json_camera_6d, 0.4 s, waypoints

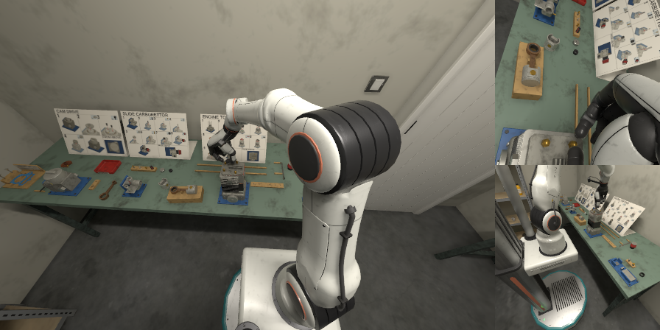R -103 -14 789, 20 71 67, -85 -22 48, 4, tips 24 48 155, 26 85 157, 9 62 105, -14 57 94, -30 56 84. Base. Head 3 49. Camera 1634, 0 -65 -76
{"arm": {"position": [-0.103, -0.014, 0.789], "rotation": [-0.491, 0.668, -0.560, -0.848, -0.218, 0.483], "gripper": 0.004, "thumb": [0.024, 0.048, 0.155], "index": [0.026, 0.085, 0.157], "middle": [0.009, 0.062, 0.105], "ring": [-0.014, 0.057, 0.094], "little": [-0.030, 0.056, 0.084]}, "base": [0.000, 0.000, 0.000], "head": [0.053, 0.862]}

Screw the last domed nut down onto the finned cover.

{"arm": {"position": [-0.106, -0.016, 0.790], "rotation": [0.102, 0.752, -0.651, -0.973, 0.213, 0.093], "gripper": 0.004, "thumb": [0.024, 0.048, 0.154], "index": [0.026, 0.085, 0.157], "middle": [0.008, 0.062, 0.105], "ring": [-0.014, 0.057, 0.094], "little": [-0.030, 0.056, 0.084]}, "base": [0.000, 0.000, 0.000], "head": [0.053, 0.862]}
